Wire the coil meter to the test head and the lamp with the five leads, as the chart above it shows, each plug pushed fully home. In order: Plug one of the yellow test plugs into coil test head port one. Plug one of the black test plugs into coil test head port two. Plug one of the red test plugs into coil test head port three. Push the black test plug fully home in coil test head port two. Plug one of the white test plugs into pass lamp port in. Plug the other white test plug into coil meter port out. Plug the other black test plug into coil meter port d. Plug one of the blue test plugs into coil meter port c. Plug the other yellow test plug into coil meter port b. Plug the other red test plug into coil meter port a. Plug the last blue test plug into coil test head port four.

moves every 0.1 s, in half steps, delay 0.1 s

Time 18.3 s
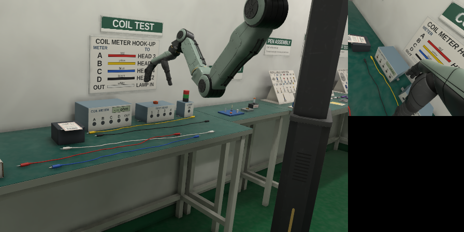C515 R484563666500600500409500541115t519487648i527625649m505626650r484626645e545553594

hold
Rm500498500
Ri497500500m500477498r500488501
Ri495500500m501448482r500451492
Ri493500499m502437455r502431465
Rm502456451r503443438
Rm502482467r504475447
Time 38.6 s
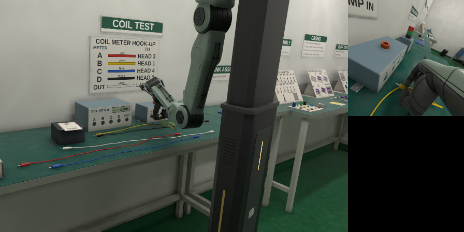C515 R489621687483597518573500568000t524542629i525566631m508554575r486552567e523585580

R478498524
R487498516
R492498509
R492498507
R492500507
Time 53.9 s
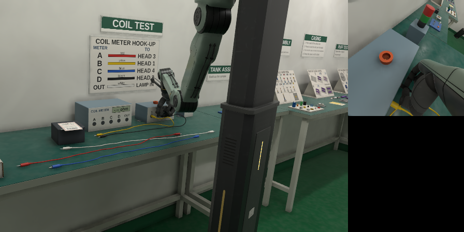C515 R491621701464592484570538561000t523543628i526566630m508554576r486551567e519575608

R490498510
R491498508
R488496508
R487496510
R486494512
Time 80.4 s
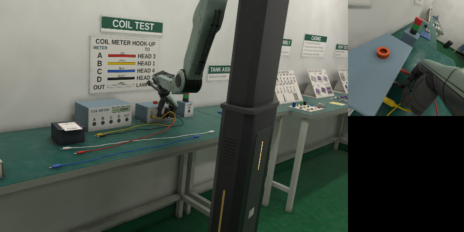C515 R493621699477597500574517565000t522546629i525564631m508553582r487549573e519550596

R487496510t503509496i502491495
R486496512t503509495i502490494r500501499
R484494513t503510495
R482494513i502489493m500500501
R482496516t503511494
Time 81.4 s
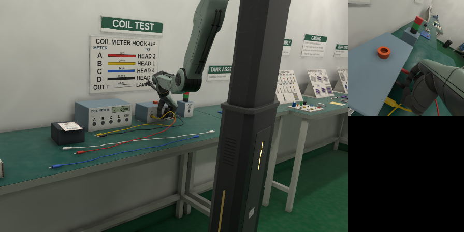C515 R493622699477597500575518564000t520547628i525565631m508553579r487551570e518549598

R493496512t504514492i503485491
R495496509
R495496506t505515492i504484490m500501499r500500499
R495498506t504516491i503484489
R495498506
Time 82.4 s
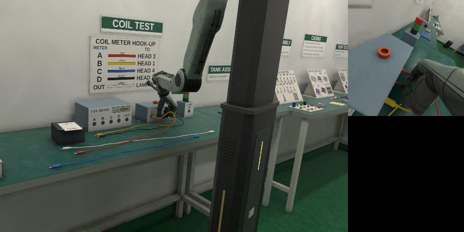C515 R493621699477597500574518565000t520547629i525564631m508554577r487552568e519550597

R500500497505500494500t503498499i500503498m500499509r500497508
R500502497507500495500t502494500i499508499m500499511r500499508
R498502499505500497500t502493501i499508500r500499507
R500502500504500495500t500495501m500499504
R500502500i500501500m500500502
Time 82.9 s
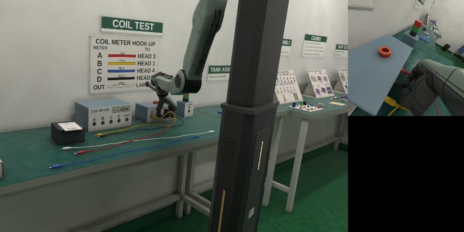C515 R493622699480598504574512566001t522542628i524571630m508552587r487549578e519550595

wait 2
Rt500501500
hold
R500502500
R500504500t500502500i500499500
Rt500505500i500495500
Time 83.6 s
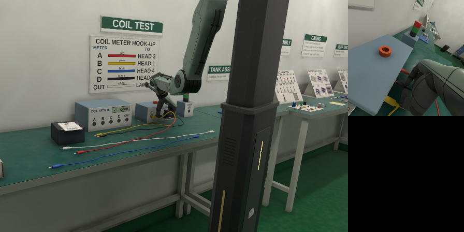C515 R493622699482598505574510566003t522541629i524573630m508552589r487548579e519551595

hold
Rt500504500i501495500
Rt500503500i501495500
Rt500502498i500497498
Rt501510494i502490494m500500497r500500497
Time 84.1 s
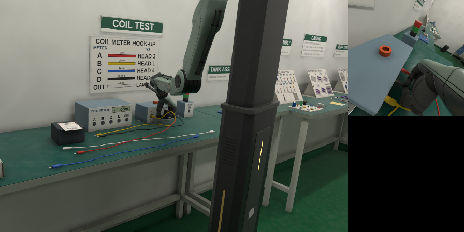C515 R493622699482598505574510566000t522545629i525567631m508552589r487548579e519550595

Rt502516490i503485490m500500496r500500496
Rt502517491i503484491m500500496
R499500502m500500496r500500497
R499500502m500500496r500500497
Rm500500496r500500497
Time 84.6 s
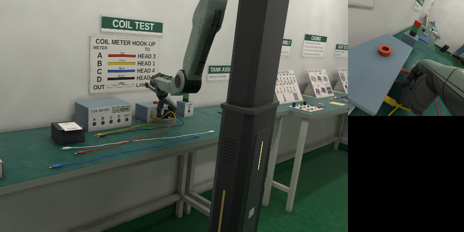C515 R493622699482598505575510566000t522548628i526566630m508553584r487548575e519550595

Rm500500496r500501497
R499498502m500500496r500501497
R499496502
R496496502i502484490m500501497r500501497
R492496504
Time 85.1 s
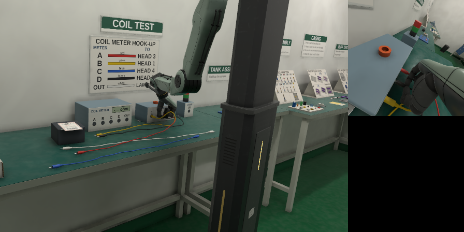C515 R494622699482598505575510566000t522548628i526566630m508553578r487549570e519550595

R489496507
R488496508r500502499
R487498510
R486498512
R484496510
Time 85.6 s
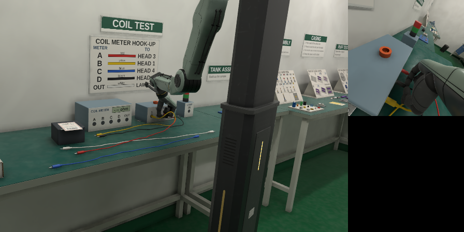C515 R493622699482598505575511565000t521548628i526566630m508554576r487552568e518550596

R481494511
hold
R488496511
R491496511
R491496511
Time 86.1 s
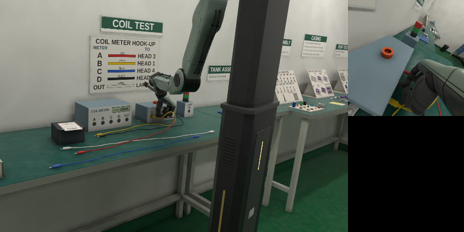C515 R492622700482598505575511565000t521548628i526566630m508554576r487552567e518550597

R490498512
hold
R487498510
hold
R485498509
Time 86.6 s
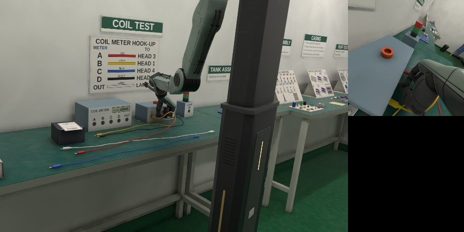C515 R492622700482598505575511565000t521548628i526566630m508554576r487552567e517549597

R482496509
R484496510
R487494513
R491496511
R495496509
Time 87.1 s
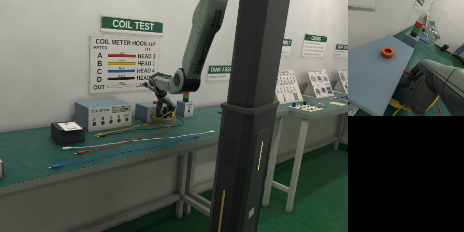C515 R492622700482598505575511565000t521548628i526566630m508554576r487552567e517549597

R498496506
R497496503
hold
hold
R493496505
R491494505
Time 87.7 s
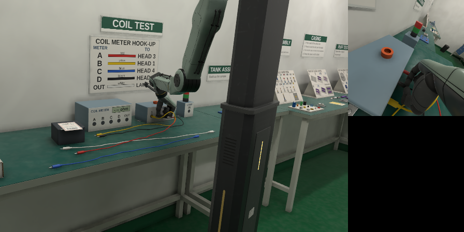C515 R492622700482598505575511566000t521548628i526566630m508554576r487552567e518550597

R488494508
R487494510
R487494510
R488496511
R492496507
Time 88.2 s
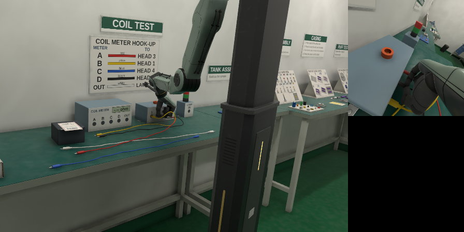C515 R492622700482598505575511565000t521548628i526566630m508554576r487552567e517549597

R496496502
R500498500
R503498500
R503498497
R504498495
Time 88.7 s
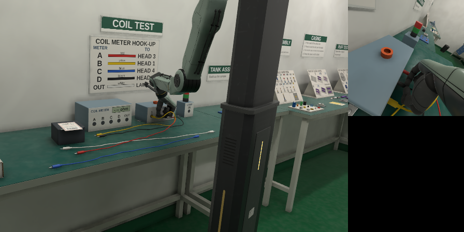C515 R492622700482598505575511566000t521548628i526566630m508554576r487552567e518550596

hold
hold
R500498500
R495498503
R496498502t502510494i501489493m500500503r500498503
R500498500t501499498i499499498m500498508r500497508
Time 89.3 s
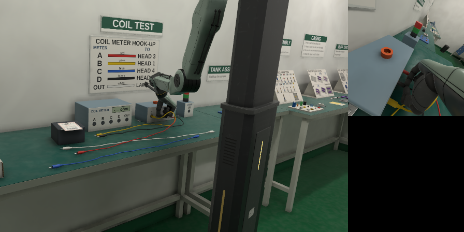C515 R492622700482598505575510566000t522548628i526566630m508554576r487552567e518550596

Rt501492501i499507500m500499509r500499508
R503496497t501492501i499509500r500498508
R509478492500502500500t501493501i499508501r500499505
R519460489500506500500t500499500i500501501m499500505
R530454491501516498500t500498500i500502500
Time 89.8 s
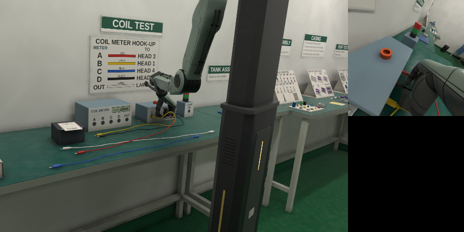C515 R493620699482598505575510565005t523539629i524575630m508552585r487548579e519550595

R539458493500526497500t499497500i499502500m500500503
R541472497500532497500
R539482503501534496500t500498500
R537486505501536496500
R537486505500536497500
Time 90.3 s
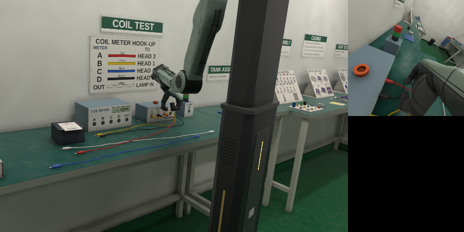C515 R503610698485598510588508546010t522536629i523577631m508552590r487549579e520551595

R539488503500534497500
R539486503501534496500
R537486505501536496500
R536486503500536497500
R537486504498534496500
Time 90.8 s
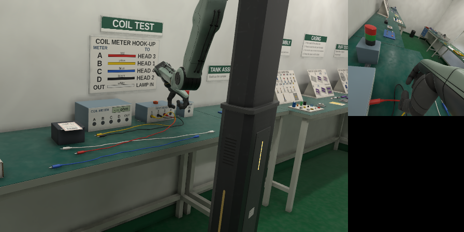C515 R514606699492599515599506514010t522536629i523577631m508552590r487549579e519548602

R537486505498534496500
R537486505500534497500
R537488505498534496500
R536488503498534496500
R535486505498534496500
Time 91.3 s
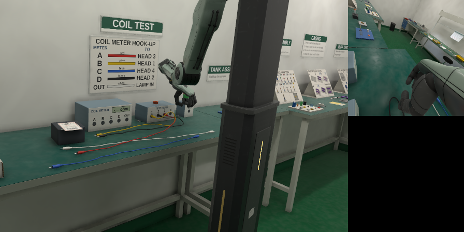C515 R525603701500599516598503481010t522536629i523577631m508552590r487549579e519543611

R532488505500530497500
R527488504500526497500
R522492502498520499500
R514494501498514499500
hold
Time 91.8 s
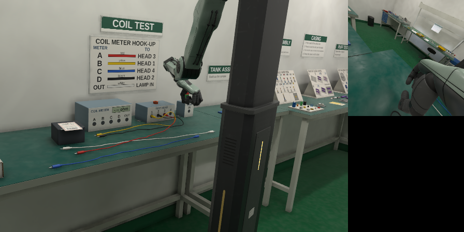C515 R533600702507599515589501455010t522536629i523577631m508552590r487549579e520538620

hold
hold
hold
R500500500
R500510500e500510500
R500526500e500526500
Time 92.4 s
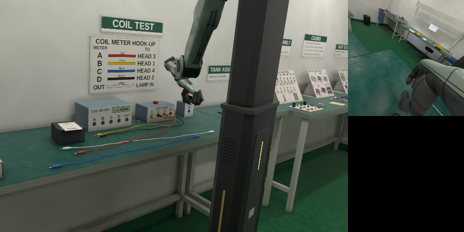C515 R534600702507599514588500453010t522536629i523577631m508552590r487549579e520537621

R500540500e500538500
R500540500e500542500
R500532500e500536500
R500518500e500522500
hold
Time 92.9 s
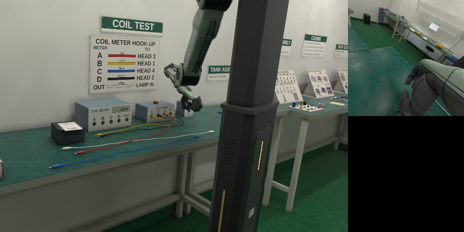C515 R534609702507599514588500453010t522536629i523577631m508552590r487549579e520546621

hold
hold
hold
R512504479502500504500t500498500i500503500
R526506454504500508500t500497500i500504500
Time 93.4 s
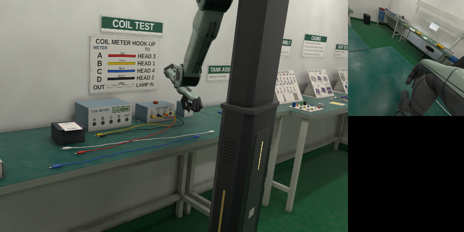C515 R534609702507599514588500453010t522535629i523577631m508552590r487549579e520547621

R538508433505500509500t500497500
R546510421504500508500
R549512414
R550514412
R549516414498500496500
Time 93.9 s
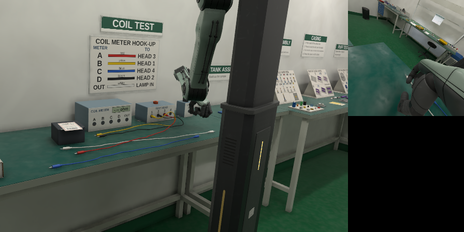C515 R545612682500599517588508453015t522532629i523581631m508552590r487549579e528559600

R545516418496502492500
R536522434496502492500
R528528453495500493500
R517526473497500495500
R506522489498500496500
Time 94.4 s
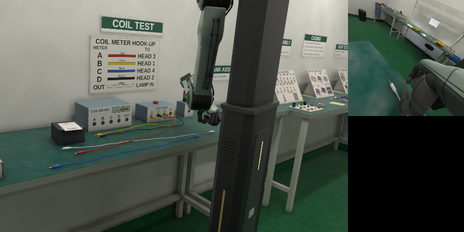C515 R556618664505599515588502453015t522532629i523581631m508552590r487549579e532565581

R501518496
R500510500498500499500
R500504500
hold
hold
R509510518
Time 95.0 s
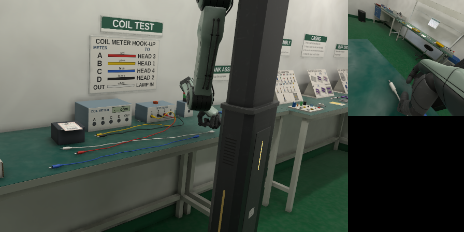C515 R556621663507599514588500453015t522532629i523581631m508552590r487549579e532565580

R518520535
R520530536
R514536527
R507532513
R502522501
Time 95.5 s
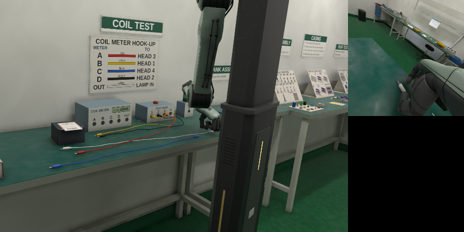C515 R560627670507599513588500453015t522532629i523581631m508552590r487549579e532564587

R498510499
hold
hold
Rt500501500i500498500
Rt500505500i500495500
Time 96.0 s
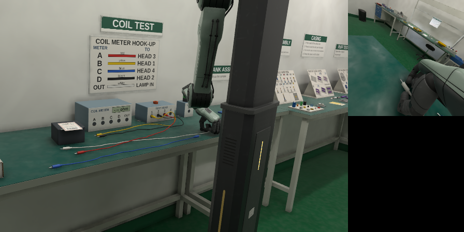C515 R560630670507599514588500453015t522532628i523581630m508552590r487549579e532564588

hold
Ri500495500
Ri501495500
Rt500501500i501495500
Rt500502500i501495500
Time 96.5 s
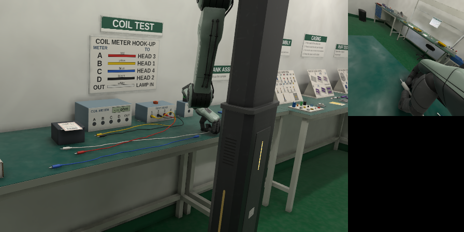C515 R560630670507599514588500453007t522537628i524574630m508552590r487549579e532564588

Rt500503500i500495500
Ri500495500
Rt500499500i500499500
Rt500505497i501495497m500500498r500500499
Rt501512494i502489493m500499496r500500496
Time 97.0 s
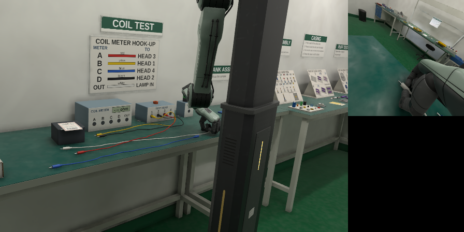C515 R560630670507599514588500453002t522539629i524569631m508552590r487549579e532564588

Rt502516492i503486491
Rt502513494i502488493m500500496r500500496
Rt503515494i503486493m500500496r500500497
Rm500500496r500500497
Ri503485492m500500496r500501497
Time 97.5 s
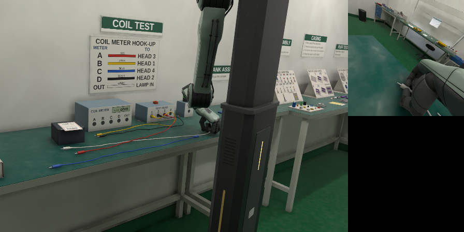C515 R560630670507599514588500453000t522543627i525566629m508552584r487549574e532564588

Rt503515493m500500496r500501497
hold
Rm500501497r500501497
hold
hold
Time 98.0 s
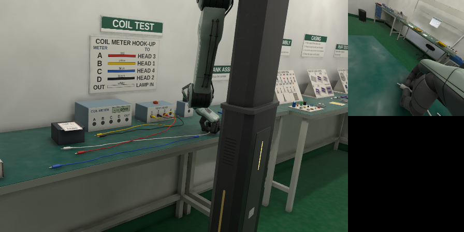C515 R560630670507599514588500453000t522543627i525566630m508552578r487550570e532564588

R500500500m500501499r500501499
R500496500
R500490500
R500486500
R500482500
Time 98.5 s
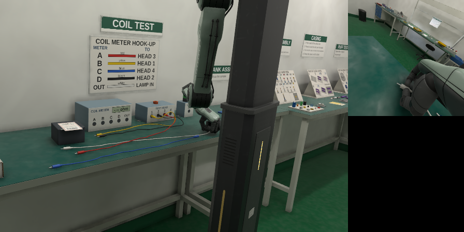C515 R560629670507599514588500453000t522543627i525566630m508554576r487551568e532564588

R500478500
R500478500
R500476500
R500478500
R500486500
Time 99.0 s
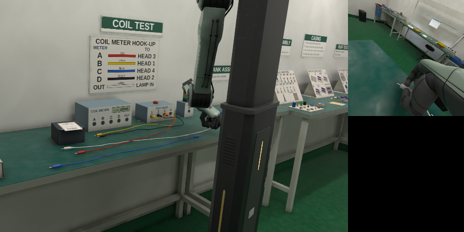C515 R560623670507599514588500453000t522543627i525566630m508554576r487551568e532564587

hold
hold
hold
R500486510500494500500
R498474524500486500500
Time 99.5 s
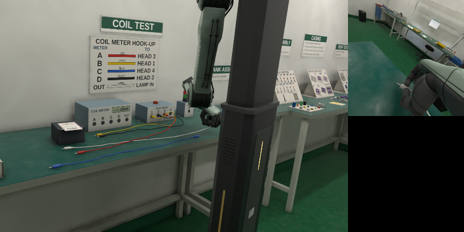C515 R560621670507599514588500453000t522543627i525566630m508554576r487551568e532564587

R496478540501478498500
R493488553501470498500
R491492559500466500500
R491494559500464500500
R492496561503464500500
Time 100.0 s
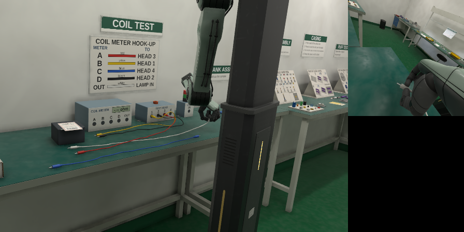C515 R558617684504599515597500477000t522543627i525566630m508554576r487551568e532563592

R492496561503464500500
R492494561502464501500
R492494561502462501500
R492496561503462500500
R492496561503464500500
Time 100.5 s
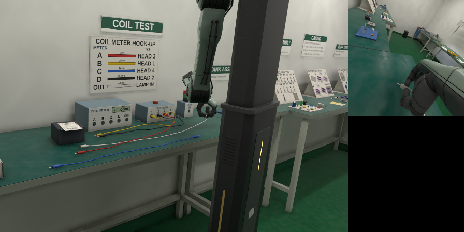C515 R556616700498599515599500512000t522543627i525566630m508554576r487551568e532561597

R492494561502464501500
R492496561502464501500
R491496562504464501500
R492496561503464500500
R492498561502466501500
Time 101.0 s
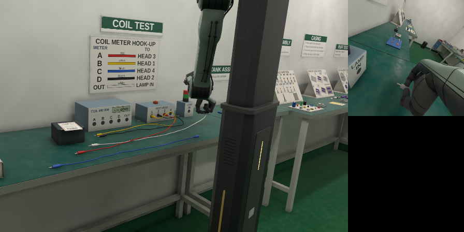C515 R553615717493599514589500545000t522543627i525566630m508554576r487551568e533558605

R489504558502468501500
R487514551502474501500t504515493
R486524543502480501500
R489526527
R493522512502496501500
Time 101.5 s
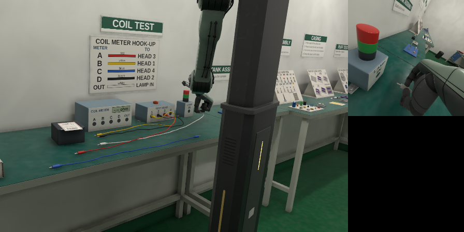C515 R549618731489599512575501566000t522543627i525566630m508554576r487551568e535552615

R496514505
R497508503
hold
hold
hold
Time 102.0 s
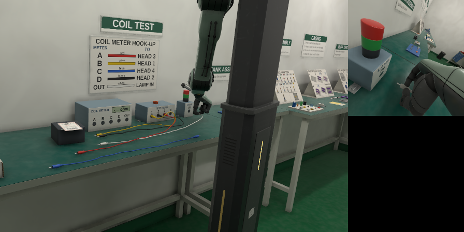C515 R549621733489599512575501566000t522543627i525566630m508554576r487551568e534550618

hold
hold
hold
hold
hold
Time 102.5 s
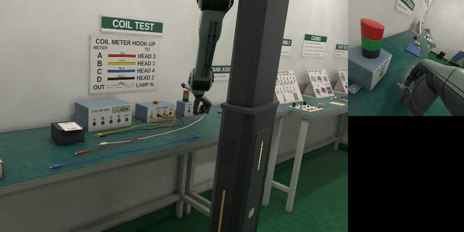C515 R549621733488599512575500566000t522543627i525566630m508554576r487551568e534551617

hold
R485500519498502499500
R471500536497502495500
R466498539497500495500
R471500533497500497500
R478498524
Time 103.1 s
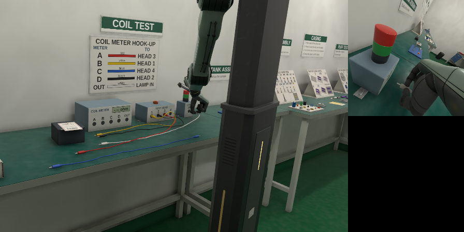C515 R544621738491599510575500566000t522543627i525566630m508554576r487551568e532545626

R486496514498500499500
R491498508
R492498509
R492500507
R492498507
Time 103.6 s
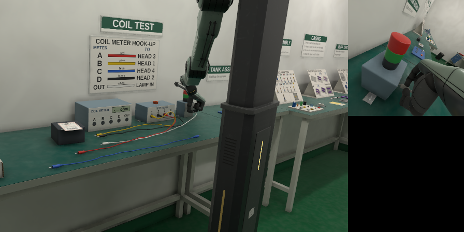C515 R540621743492599509575500566000t522543627i525566630m508554576r487551568e529538633

R493498505
R493498505
R492498507t505515493i503485490
R491498508
R490498510
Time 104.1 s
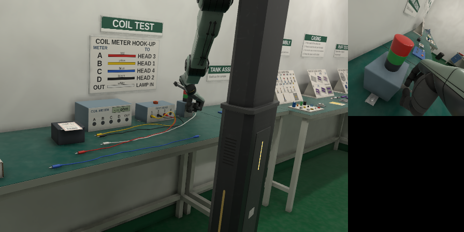C515 R539621744492599509576500565000t522543628i525566630m508554576r487551568e529536634

R491498508
R490496510
R487498510
R483496512
R483496512
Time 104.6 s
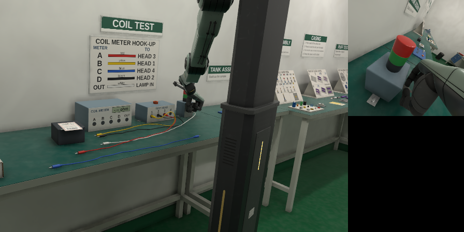C515 R538621744492599509576500565000t522543627i525566630m508554576r487551568e528535636

R482496513t502515493i503485491
R482496513
R483498515
R485498516
hold
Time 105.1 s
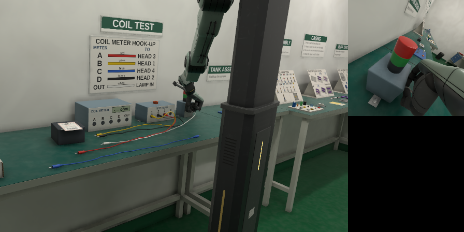C515 R537621745491599509576501565000t520543627i525566631m508554576r487551568e528533638

hold
R495496503
R498498499
R501498496
R503498493
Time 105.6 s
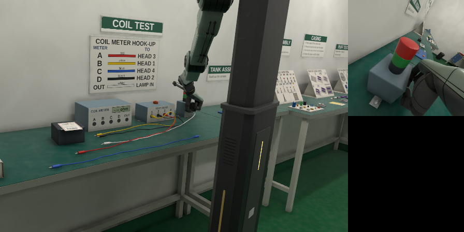C515 R537621746491599509576500565000t521543628i526566631m508554576r487551568e528533638

R502498494500500500500
hold
R501500496
hold
hold
R500500500
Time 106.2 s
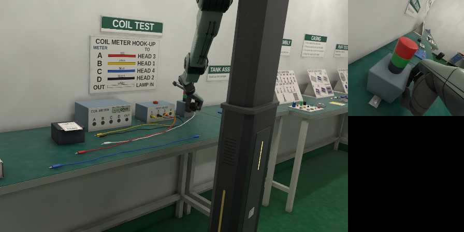C515 R537621746491599510576500565000t522543628i526566631m508554576r487551568e528534636

R497500503t502511494i502488493
Rt501504498i501496498
Rt500499500i499500500
R497498500i497501500
R500498497t500499500
